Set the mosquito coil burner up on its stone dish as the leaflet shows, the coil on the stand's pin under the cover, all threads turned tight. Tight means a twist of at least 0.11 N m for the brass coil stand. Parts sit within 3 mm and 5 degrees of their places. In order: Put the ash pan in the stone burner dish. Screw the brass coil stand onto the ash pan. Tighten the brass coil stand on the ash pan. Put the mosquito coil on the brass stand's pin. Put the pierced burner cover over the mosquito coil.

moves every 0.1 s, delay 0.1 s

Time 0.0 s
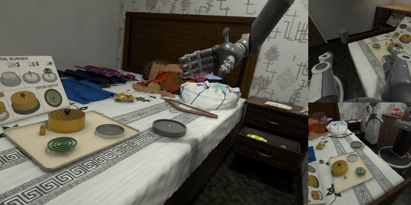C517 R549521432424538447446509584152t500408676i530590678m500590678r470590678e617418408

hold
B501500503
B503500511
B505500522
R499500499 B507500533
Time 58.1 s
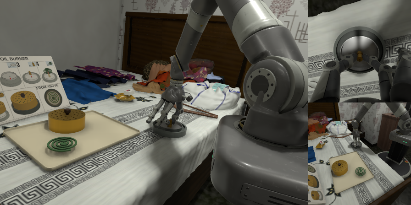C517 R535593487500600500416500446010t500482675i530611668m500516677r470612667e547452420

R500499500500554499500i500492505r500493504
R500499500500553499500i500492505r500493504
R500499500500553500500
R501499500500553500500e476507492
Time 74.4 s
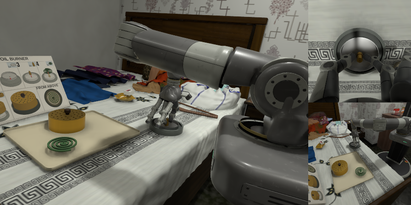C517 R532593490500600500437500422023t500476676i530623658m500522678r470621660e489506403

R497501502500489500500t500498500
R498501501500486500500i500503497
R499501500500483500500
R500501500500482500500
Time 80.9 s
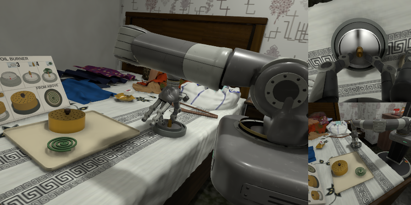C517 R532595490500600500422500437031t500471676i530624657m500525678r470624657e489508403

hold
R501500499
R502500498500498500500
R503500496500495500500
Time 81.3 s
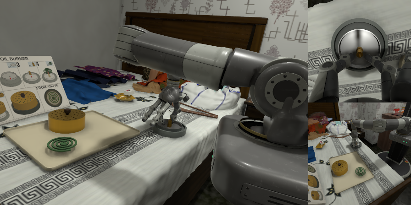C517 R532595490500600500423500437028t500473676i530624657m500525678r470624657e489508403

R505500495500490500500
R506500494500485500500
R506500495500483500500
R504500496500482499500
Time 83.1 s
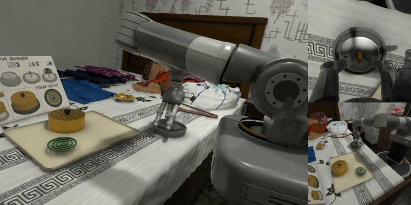C517 R535595487500600500459500409023t500476676i530624657m500522678r470624657e490500402

Rt500505500m500496500
Rt500500499m500496500
Rt500499500m500496501
Rt500505498i500500501m500495498
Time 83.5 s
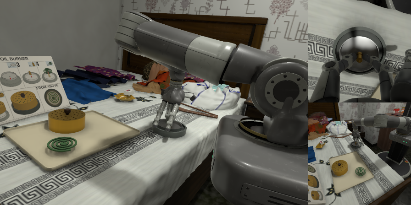C517 R535594487500600500460500409016t500479676i530624657m500518678r470624657e490500402

R500501500t500515495i500496504m500482492r500495504
R500502500t500524490i500493506m500470484r500493506
R500503500t500525489i500493506m500467482r500492506
R500504500i500492506r500492506
Ri500492506r500492506
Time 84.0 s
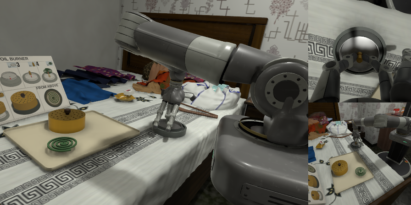C517 R535595487500600500460500409011t500482675i530619662m500516677r470618662e490500403

Ri500492506r500492505
Ri500492505r500492505
Ri500492505r500492505
R499504499i500492505r500492505
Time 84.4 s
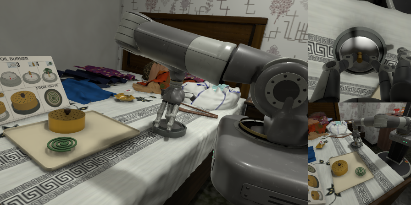C517 R535595487500600500460500409010t500482675i530609669m500516677r470608669e490500403

R499504499500502500500i500492504r500492504
R499505499500504500500r500491504
R499505500500506500500
R499505500499507500500i500496502m500467483
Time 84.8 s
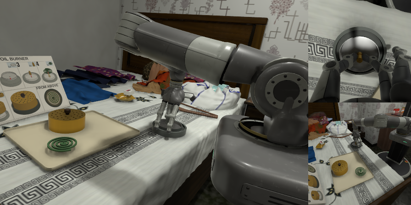C517 R535595487500600500457500410010t500482675i530599674m500516677r470598674e490501402

R499505499499507500500
R499506499500507500500
hold
hold
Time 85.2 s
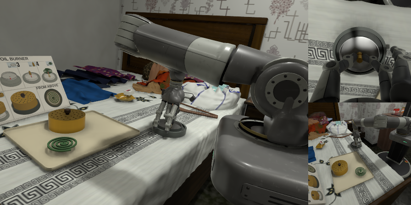C517 R535595487500600500448500414010t500482675i530596676m500516677r470595676e490502402

R499504500t500518492i500499500m500475488
R499502500t500506498i500499500m500491497
R498500500t500499500i500501500m500501500
R498499500t500498500i500501500m500501500
Rt500497500m500502500
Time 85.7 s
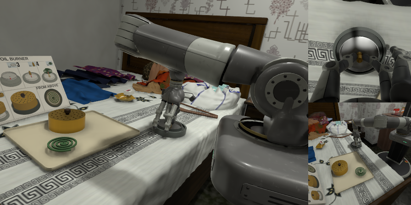C517 R535594487500600500447500415014t500480676i530596676m500517677r470595676e490502402

Rt500497500m500503500
Rt500496500i500502499m500503500r500502499
hold
R500497499t500496500i500514492m500504501r500513493
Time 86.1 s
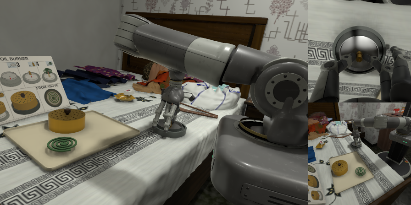C517 R535594487500600500447500415021t500477676i530596676m500520677r470596675e489502402

R499485499500499500500t500489500i500517490m500512501r500520489
R494473498501495501500t500481500i500519487m500520501r500517490
R477470491502479503500t500475500i500515489m500525500r500515489e498472481
R458473482502463504500t500472500i500511492m500527500r500510492
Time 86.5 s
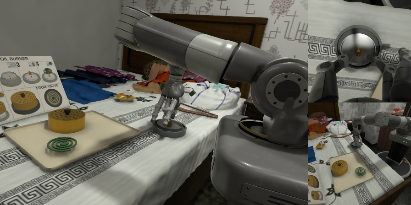C517 R532586486499600501454500411049t500463676i530615664m500535678r470614665e489497400

R448481476503454504500t500471500i500507495m500528500r500508494
R446489474505452505500
R446494471506452505500i500501499
R446495469507452504500
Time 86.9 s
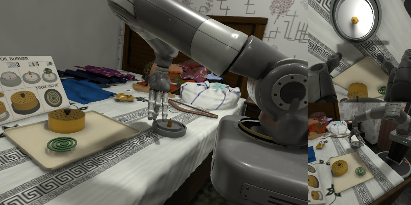C517 R509579476490599504522506403108t500434676i530624658m500565679r470625657e488481386

R447497467508452504500
R448499465509452504500i500502498e506477467
R450501463511453503500
R451502462512453503500
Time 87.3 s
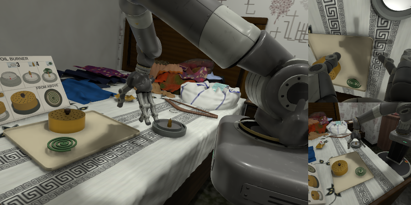C517 R485578463481598507582520446113t500431676i530623659m500567678r470624657e490470370

R453502460512454503500i500503497r500500499
R454502459513454503500
R455504457515455502500r500501499e510486474
R457505456516455502500e509489474
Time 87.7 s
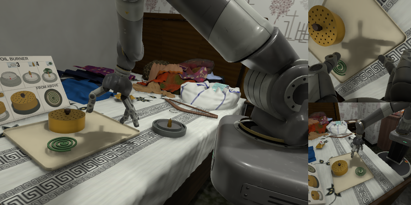C517 R462579446472595510595526518113t500431676i530622659m500567678r470624657e494461358

R459506454517456502500
R461508453518457502500
R463510453518458501500
R468512457517462501500e503499482
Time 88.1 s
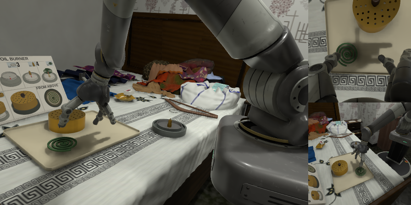C517 R443582426463592513560513579113t500431676i530622659m500567678r470625657e497456347

R479513470512475501500e499504487
R490514484507487501500
R496511494
R499508499500499500500
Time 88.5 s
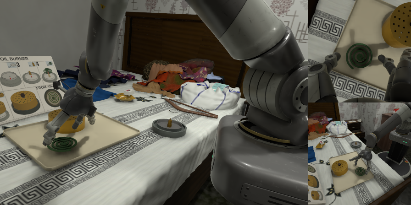C517 R434588415459590515530498595113t500431676i530622659m500567678r470625657e497458342

hold
R501502501
hold
hold
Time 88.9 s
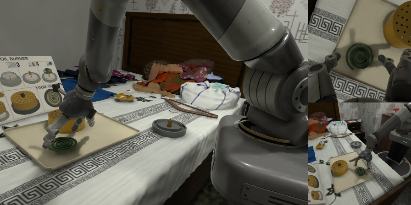C517 R434590415459590515530498595113t500431676i530622659m500567678r470625657e496459342

R500500500
hold
R500501500
R500505501
R500510501
R500514501
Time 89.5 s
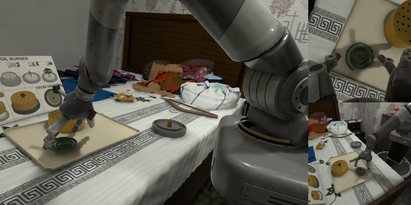C517 R434591415459590515530498595113t500431676i530622659m500567678r470625657e495460342

R500514501
R500511500
R500507499
R500504500
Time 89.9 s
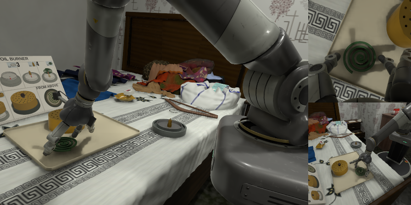C517 R434597415459590514530498595113t500431676i530622659m500567678r470625657e492464343

R500502501
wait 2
Rt500504500i500502498m500497500
Rt500512500m500489500
hold
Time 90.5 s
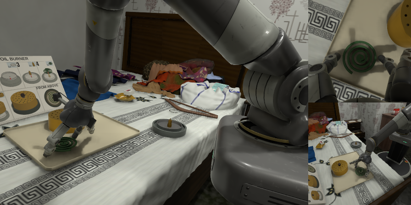C517 R434598416459590515530498595112t500431676i530622659m500567678r470625657e492464343

Rt500499500m500499500r500499501
Rt500499500i500500499m500497500r500494505
Ri500497502r500493506
R500498500t500504500i500496503m500495500r500492506
